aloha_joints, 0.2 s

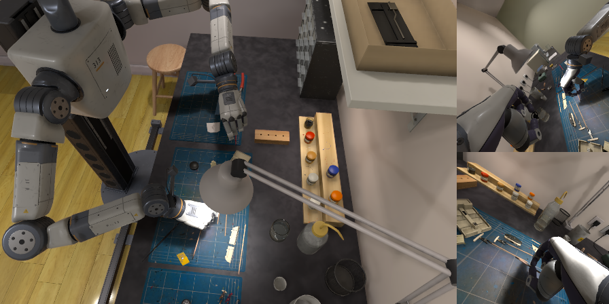R joints 8 60 -22 117 38 -54 39, 510 -303 53, 10 13 -99, 99 5 10, 0, tips 18 39 106, 20 52 107, 6 45 63, -10 42 56, -22 42 51. L joints 97 27 -101 102 71 -21 18, 550 -102 248, 25 -35 -90, -28 87 -42, 6, tips 17 -30 107, 18 -58 108, 6 -44 67, -9 -42 60, -21 -40 54. Torso joints 660. Base. Camera 657 -608 958, -12 53 -84, 97 23 0
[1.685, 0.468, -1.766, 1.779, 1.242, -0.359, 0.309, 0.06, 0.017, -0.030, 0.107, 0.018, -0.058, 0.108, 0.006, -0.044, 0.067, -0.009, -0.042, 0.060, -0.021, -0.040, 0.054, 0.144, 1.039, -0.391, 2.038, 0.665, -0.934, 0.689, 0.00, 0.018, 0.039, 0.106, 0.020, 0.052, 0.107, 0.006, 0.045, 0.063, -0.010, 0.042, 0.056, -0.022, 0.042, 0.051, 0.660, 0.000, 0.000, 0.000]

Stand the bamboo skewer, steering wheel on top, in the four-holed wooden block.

[1.685, 0.468, -1.767, 1.779, 1.241, -0.360, 0.309, 0.00, 0.017, -0.032, 0.104, 0.019, -0.051, 0.105, 0.006, -0.044, 0.067, -0.010, -0.042, 0.060, -0.021, -0.040, 0.054, 0.050, 1.050, -0.299, 2.051, 0.689, -0.788, 0.756, 0.00, 0.018, 0.044, 0.103, 0.020, 0.047, 0.105, 0.006, 0.045, 0.063, -0.010, 0.042, 0.056, -0.022, 0.042, 0.051, 0.660, 0.000, 0.000, 0.000]
